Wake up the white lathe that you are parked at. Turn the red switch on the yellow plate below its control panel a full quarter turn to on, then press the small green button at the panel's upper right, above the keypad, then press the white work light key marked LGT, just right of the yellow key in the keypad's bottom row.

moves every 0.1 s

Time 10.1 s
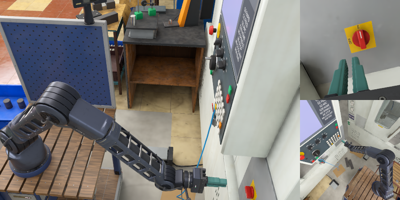C542 R575738393600500490500600504009e428649411

R455457517499499500500
R458453517498499500500
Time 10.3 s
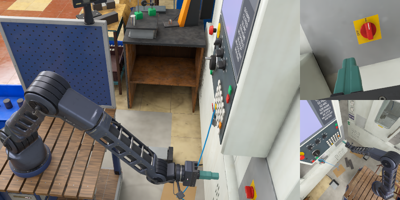C542 R565728397600500491500600504000e421641415

R463449516
R467446516498500500500
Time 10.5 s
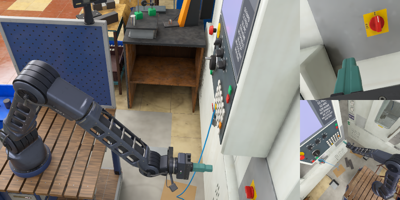C542 R559720400600500491500600502000e413634419

R471445515
R474443515
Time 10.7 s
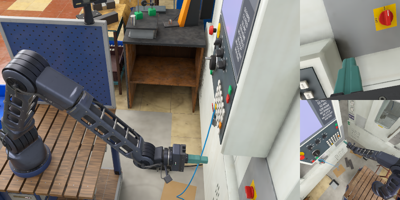C542 R554710402600500491500600502000e405628425

R477441514499500500500
R480439513
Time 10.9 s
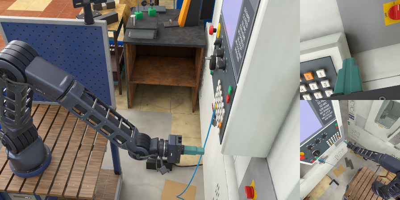C542 R550700405600500491500600501000e397623430

R484438512499500500500
R487438511
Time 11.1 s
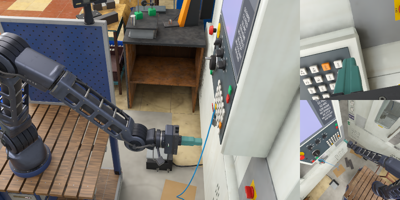C542 R547692407600500491500600501000e389619435

R491437510
R494436508
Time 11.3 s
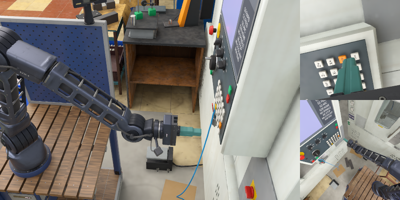C542 R545678409600500491500600500000e383617440

R497435507
R500436505
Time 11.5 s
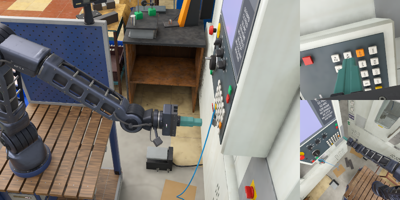C542 R545667410600500491500600500000e378615444

R502439504
R505443502
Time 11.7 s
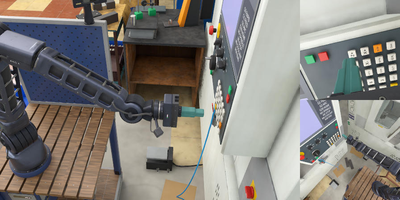C542 R545656410600500491500600500000e374614446

R505451502
R506462500
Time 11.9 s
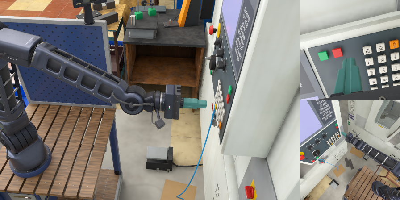C542 R547648411600500491500600500000e372613448

R503476499
hold
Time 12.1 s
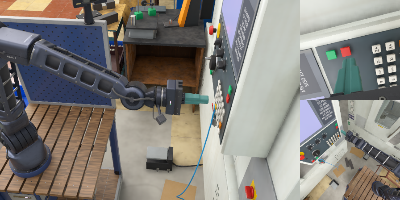C542 R547645411600500491500600501000e372613448

hold
hold
hold
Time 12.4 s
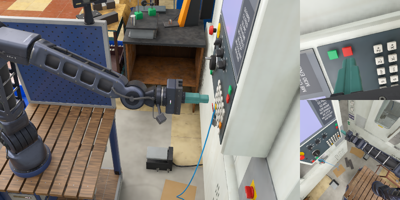C542 R547644410600500491500600500000e371613448

R506491500
R513482499
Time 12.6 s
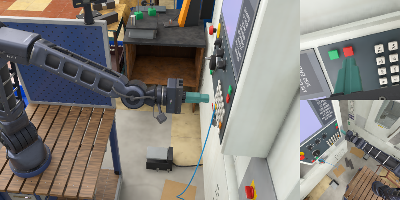C542 R547643410600500491500600500000e372613448

R522474498
R527473498
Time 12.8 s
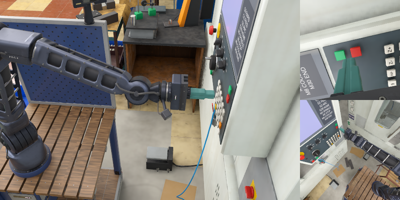C542 R552638410600500491500600500000e373614446

R528480498
R524487498
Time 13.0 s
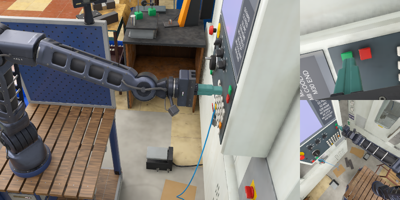C542 R557634410600500491500600500000e377615444

R520495498
R516498498
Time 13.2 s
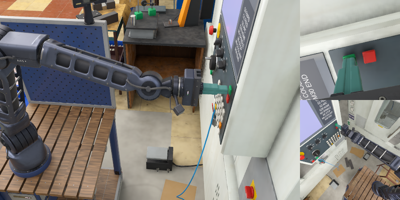C542 R560633409600500491500600500000e380616442

R511500499
hold
